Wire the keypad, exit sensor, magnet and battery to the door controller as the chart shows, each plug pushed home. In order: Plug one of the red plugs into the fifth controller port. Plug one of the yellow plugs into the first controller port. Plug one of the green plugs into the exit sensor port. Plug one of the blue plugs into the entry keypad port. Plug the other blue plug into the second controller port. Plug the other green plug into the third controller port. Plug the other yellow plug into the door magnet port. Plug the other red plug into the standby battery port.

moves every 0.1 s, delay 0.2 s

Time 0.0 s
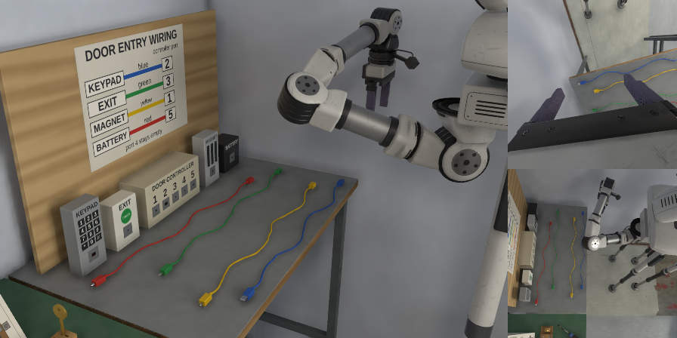C524 R585605580500600499450499413110e528578518

hold
B501503500
B503510500
B505519500
B507528500
B509533500
B510535500
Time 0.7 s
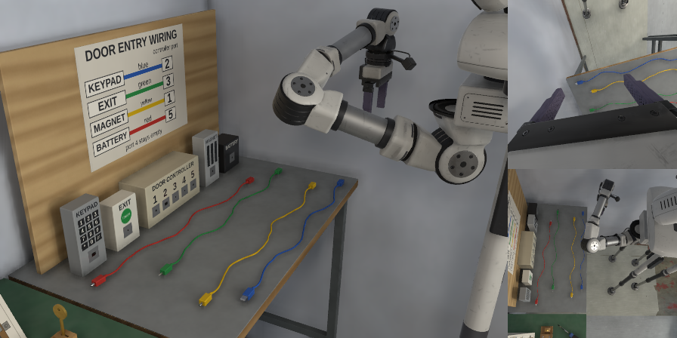C524 R580605575500600499450499413110e523578513

B509533500
B507527500
B505518500
B502508500
hold
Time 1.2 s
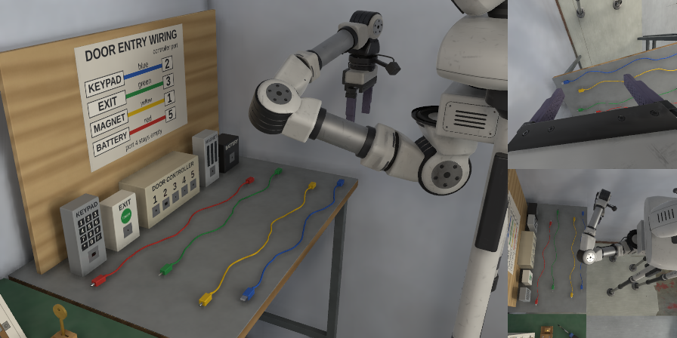C524 R568605563500600499450499413110e511578501

hold
hold
hold
hold
hold
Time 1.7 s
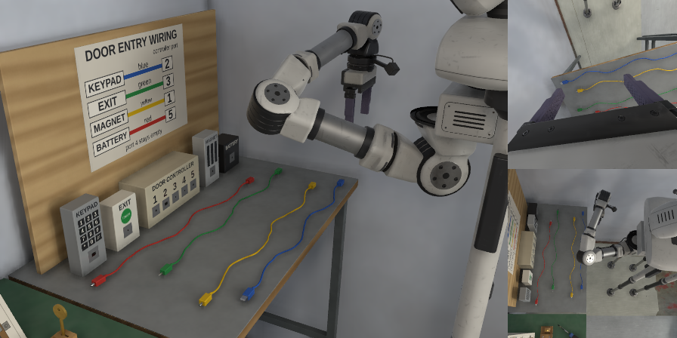C524 R568605564500600499450499413110e511578501

hold
R501501500500499499500
R503502499500497497500
R507504499499494494500e499500494
R511507498499491491500e499500490
R515508498498487487500e499501486
R518509498497482483500e498504482
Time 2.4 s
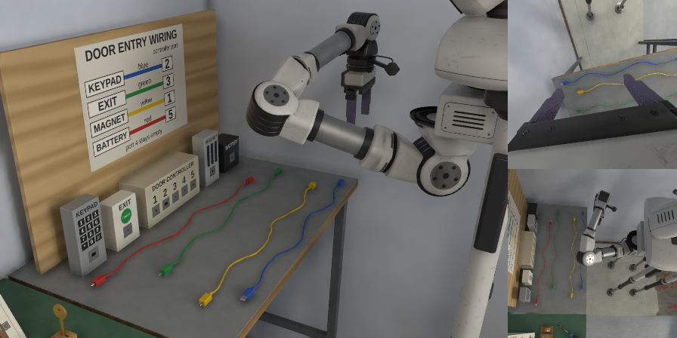C524 R570606563506600498456501410110e511578499

R522507499496477480500e499503480
R525505501494473477500e499503477
R526501503492469473500e500504472
R525496507490465470500e500506469
R521491512488461467500e501508466
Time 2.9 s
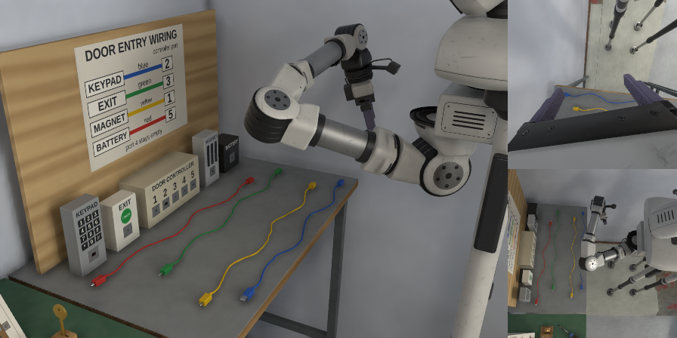C524 R583610563544590501501501400110e510579488

R515485518485458465500e503506465
R507481524483456462500e505506464
R495478530481453460500e507507462
R480477533479452457500e509508462
R464479535478452455500e510508461
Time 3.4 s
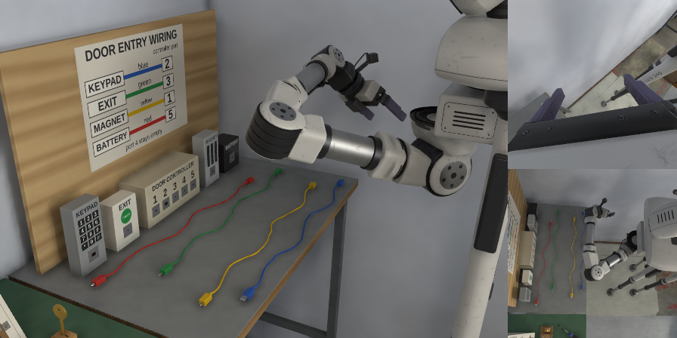C524 R589603572578556527555461426110e513582470

R449484533478452454500
R437492528479453453500
R427500521481454453500
R420509512482455454500
R418518501484457455500
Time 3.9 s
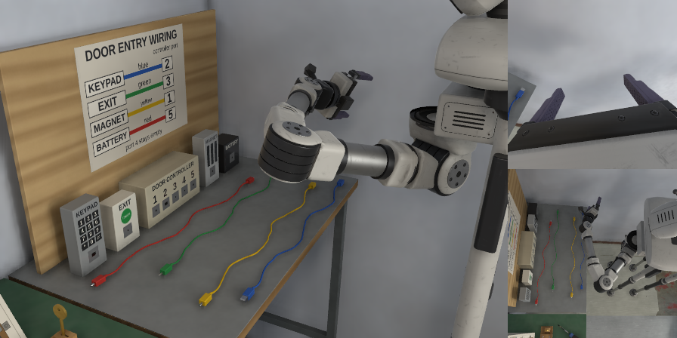C524 R561596590554514583519402504110e519585451

R420525491487460458500
R426530483490462461500
R435533477491465465500
R445533473493469469500
R456531472494474474500e514500484
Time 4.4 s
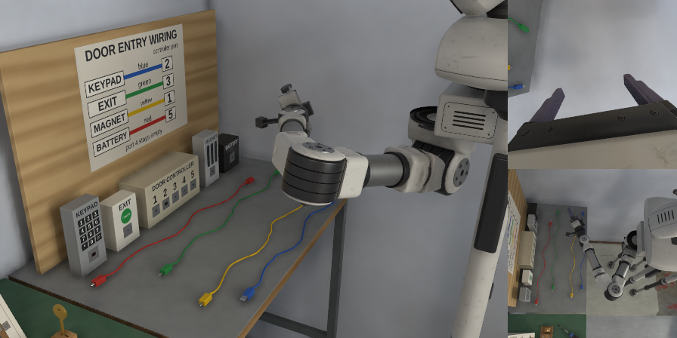C524 R522609584497516599440421511110e528588436

R466527475496478479500e511498488
R475522479497483485500e508499493
R483515485498488490500e506499493
R491508492498494494500e503499497
R497503497499498498500e501499499
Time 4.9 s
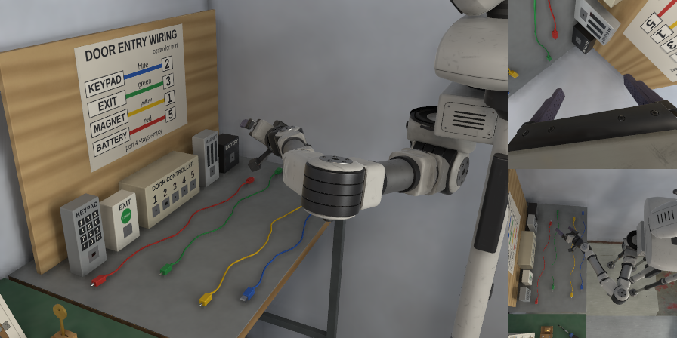C524 R505622572469528591416447488110e534589430

hold
hold
hold
hold
R494501498500497498500
R481503494500491495500
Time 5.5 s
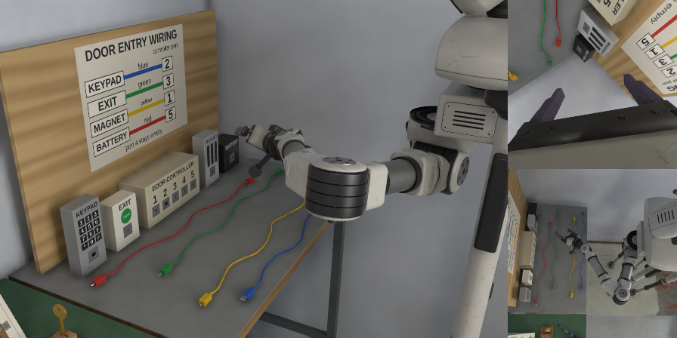C524 R504622572468529590415448487110e534589430

R465505488500484490500
R449508480501477485500e499499501
R438511470502470481500e498499503
R431514459503463478500e497500503
R429517447505457476500e496501505
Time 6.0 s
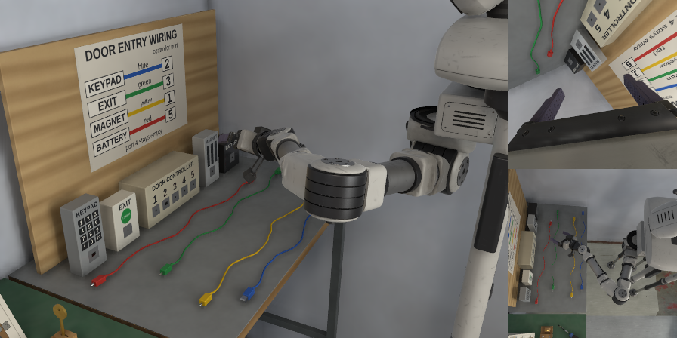C524 R483626563447537576415467458110e533590430

R432521435506452475500e496502504
R440523425507448475500e495502505
R452524419508446476500e495502505
R467523416508445478500e495501506
R482521418506446479500e495502505
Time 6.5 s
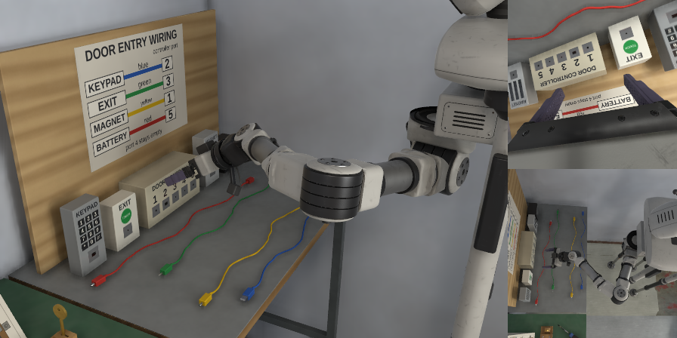C524 R450637528425562524474505404110e531591432

R495517424505448482500e495501505
R506513433503452484500e495499506
R513508444501457487500
R516504455500464489500
R516502466500471491500
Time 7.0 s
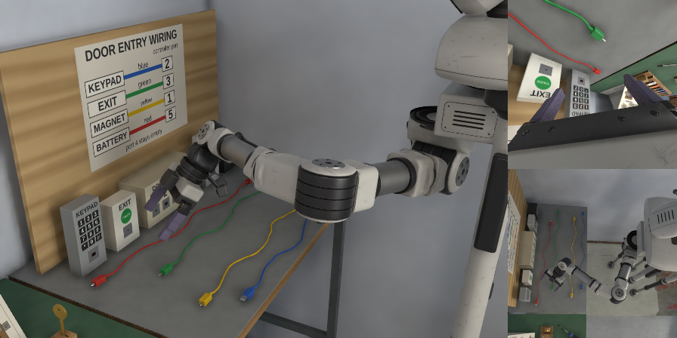C524 R448645494448582475555509417110e530591434

R513501476499478494500
R509500486498487496500
R504500494499494498500
R501500498
hold
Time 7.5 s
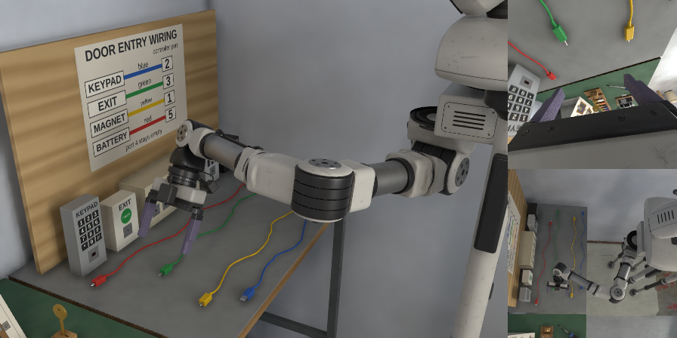C524 R454645480473587458584500445110e529592435

hold
R491503504500500500481
R480506507500501500460
R469511512500501500460
R462513515500501500460e479509528
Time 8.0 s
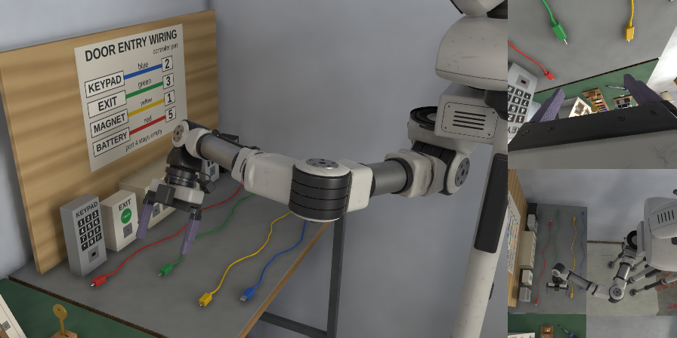C524 R449647482473587458584500446110e526593437

R456516517500501500460e476508536
R453518517499502500464e477512539
R458521513e481514536
R467524507500501501500
R478521502
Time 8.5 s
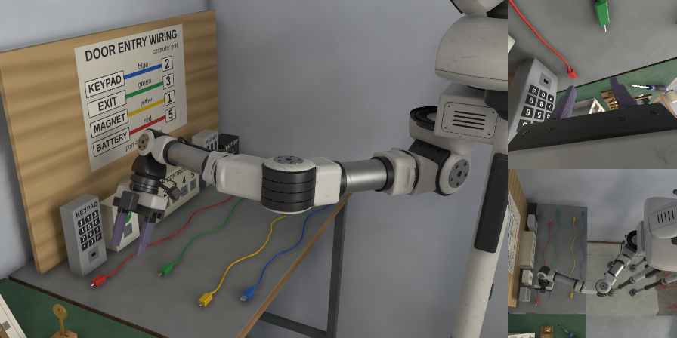C524 R428656489473587458583499444056e514599456

R486516499
R493509499
hold
hold
hold
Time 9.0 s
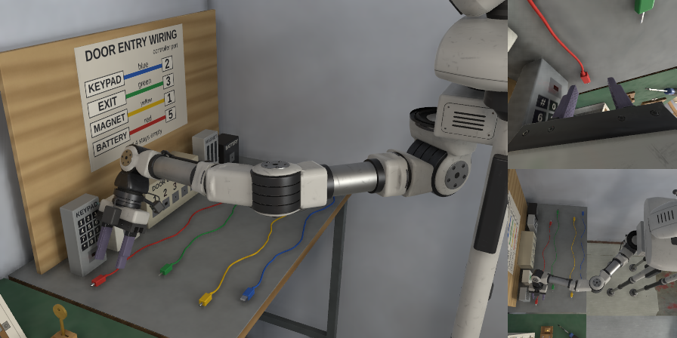C524 R422663489472587458583500444056e512604461

R495507496500499500500
R491515494500498500500
R492519494500498500500
R495519495
R497515497
